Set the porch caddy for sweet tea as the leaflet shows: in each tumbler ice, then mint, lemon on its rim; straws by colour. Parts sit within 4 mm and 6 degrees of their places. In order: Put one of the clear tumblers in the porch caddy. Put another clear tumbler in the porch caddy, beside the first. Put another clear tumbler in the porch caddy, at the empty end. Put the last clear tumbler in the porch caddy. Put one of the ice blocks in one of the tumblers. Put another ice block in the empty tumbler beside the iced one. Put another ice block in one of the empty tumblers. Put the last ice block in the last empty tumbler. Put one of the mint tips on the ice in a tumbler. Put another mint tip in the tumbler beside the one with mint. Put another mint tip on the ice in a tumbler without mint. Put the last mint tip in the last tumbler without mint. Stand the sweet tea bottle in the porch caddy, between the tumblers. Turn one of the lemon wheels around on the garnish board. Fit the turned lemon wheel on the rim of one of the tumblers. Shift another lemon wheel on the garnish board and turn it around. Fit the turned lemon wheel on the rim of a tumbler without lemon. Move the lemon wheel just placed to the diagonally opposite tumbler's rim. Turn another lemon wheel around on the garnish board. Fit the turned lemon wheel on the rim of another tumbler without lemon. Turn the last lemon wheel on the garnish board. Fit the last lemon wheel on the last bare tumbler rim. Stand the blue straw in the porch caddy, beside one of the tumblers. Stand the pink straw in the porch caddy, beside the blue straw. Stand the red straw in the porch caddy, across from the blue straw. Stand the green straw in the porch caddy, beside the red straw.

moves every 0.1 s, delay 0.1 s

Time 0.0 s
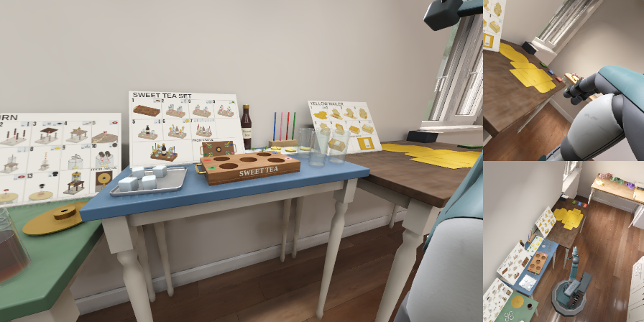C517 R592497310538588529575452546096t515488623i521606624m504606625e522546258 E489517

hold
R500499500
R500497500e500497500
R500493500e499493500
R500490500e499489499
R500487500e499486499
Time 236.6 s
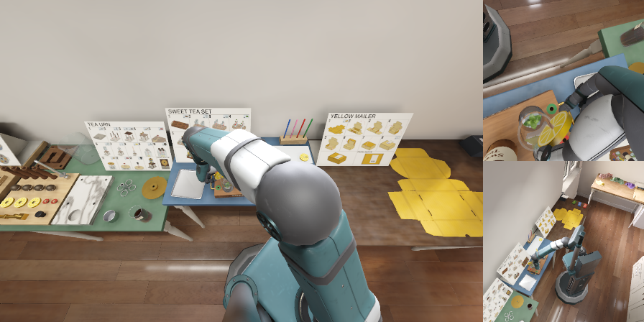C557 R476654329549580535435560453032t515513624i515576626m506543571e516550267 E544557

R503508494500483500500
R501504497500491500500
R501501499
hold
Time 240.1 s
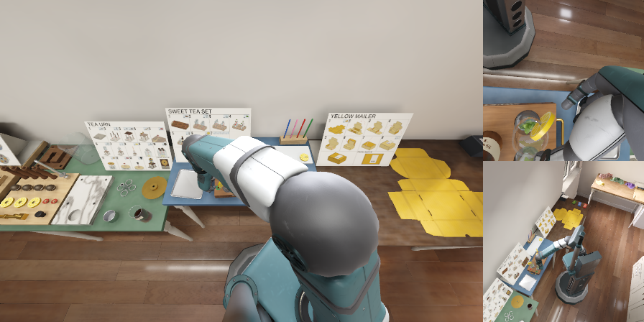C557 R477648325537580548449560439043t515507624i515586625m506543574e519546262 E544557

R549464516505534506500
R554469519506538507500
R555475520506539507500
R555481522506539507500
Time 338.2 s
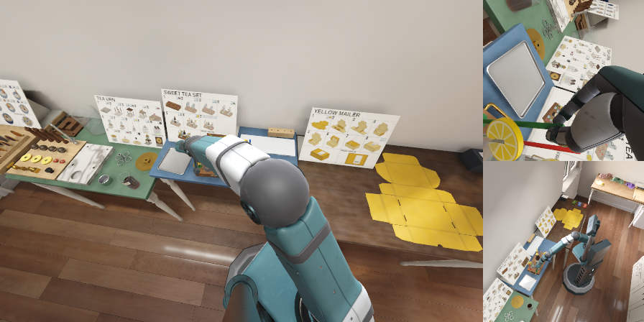C557 R443653363514586549404499529000t515536625i516555626m506544567e511559274 E544557

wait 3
Rt500503499i500498499
Rt500501500i500499500
Rt500498500i500502500
Rt500495500i500504500
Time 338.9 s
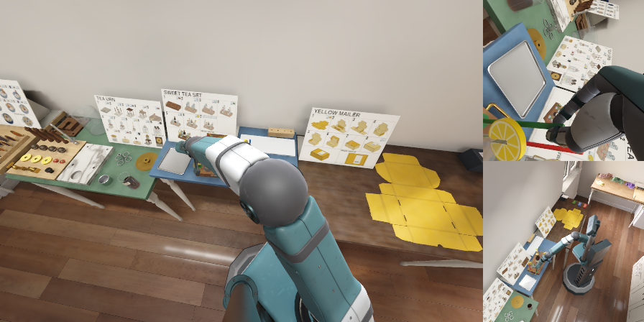C557 R442654363514586550404499529000t515536625i516556626m506544567e511559275 E544557

Rt500495500i499504500
Rt500497500i499504500m500500501
Rm500500502
Rm500500502
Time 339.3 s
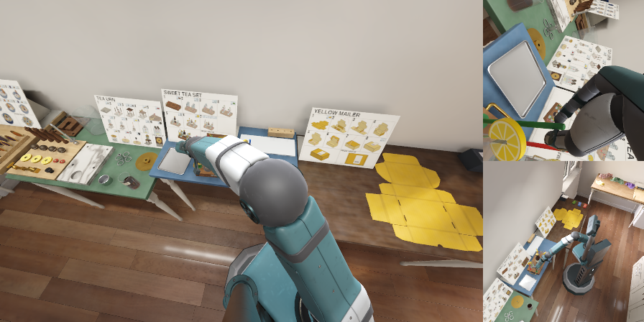C557 R442654363514586550404499529006t515532625i515560626m506544567e511559275 E544557

R500494500t500501500m500500502
R500484500m500500502
R501474500m500500502
R503468499499501500500m500500502
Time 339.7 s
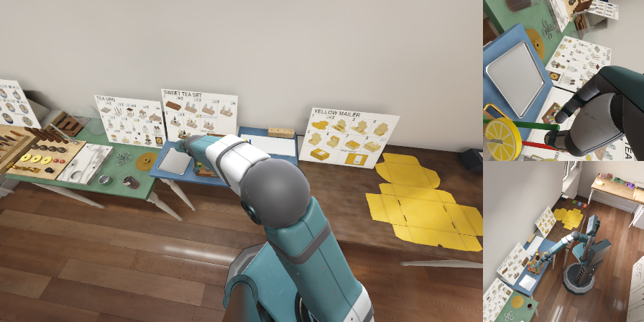C557 R442651363514586550404499529006t515532625i515561626m507544570e511558274 E544557

R513467497498503501500m500500502
R527469493496507501500
R541472489493510502500m500500502
R552475486491513502500
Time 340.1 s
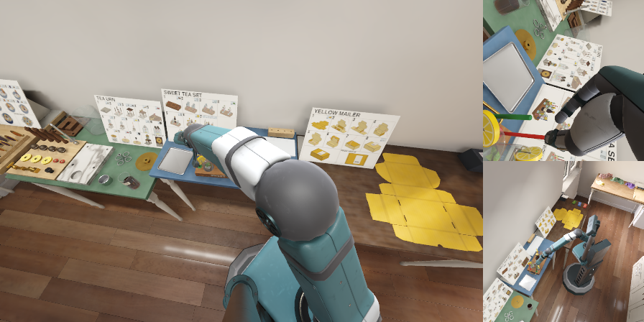C557 R448638361515587546406499533006t515532625i515561626m507544572e517551268 E544557

R558478485490515502500m500499501
R560480485490516502500
R558482486491516502500
R553484488492515501500
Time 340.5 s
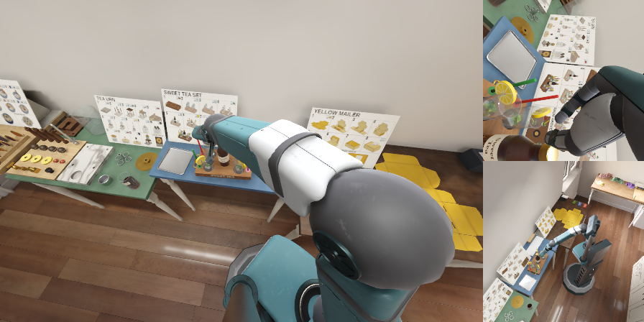C557 R471629354520593531414501552005t515532625i515561626m507544574e530541259 E544557

R544487491493512501500
R533491493494510501500
R521495496496506500500
R510498499
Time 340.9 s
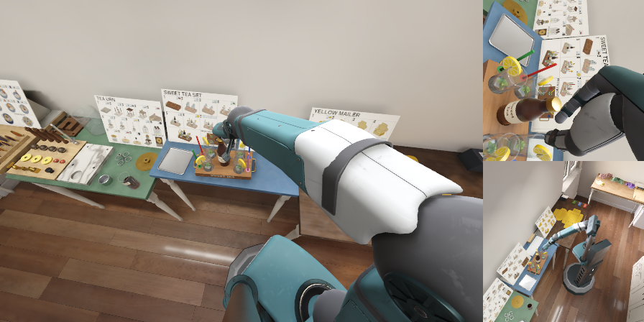C557 R488623349522596518425504566005t515532625i515561626m507543574e538536251 E544557

hold
hold
hold
hold
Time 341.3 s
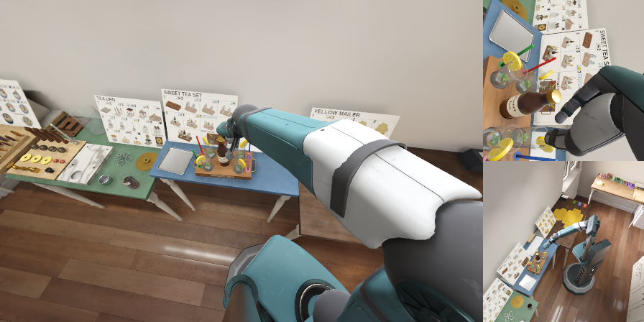C557 R491622349522596516427506568005t515532625i515561626m507543574e539536250 E544557

hold
Rt500495500i500507501m499500504
Rt499482502i499521502m499502519
Rt500467501i501532501m497523542
Rt500463499i505535498m497555545
Rt501472496i505524496m497553529
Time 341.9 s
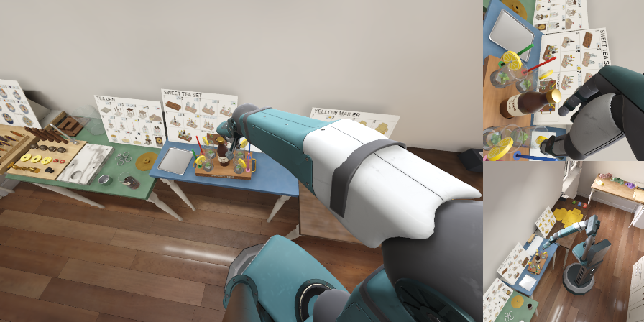C557 R491623349522596516427506568033t514516627i515581628m505546596e539536250 E544557

Ri505513497m501540509
Rm501518500
hold
R500499500500501501500t500507502i500496501m500495500
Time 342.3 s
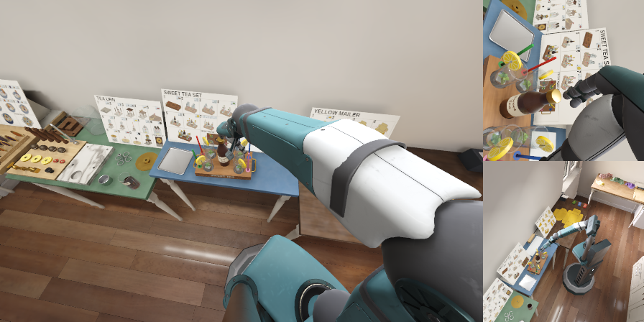C557 R491623349522596516427506568096t515489623i521605625m504603626e539536250 E544557

R501493500500503502500t500516501i500488501m500488500
R502487501500505503500t500515501i500487501m500488500
R502489503500510507500t500508500m500495500
R503498504500515512500t500503500m500498500
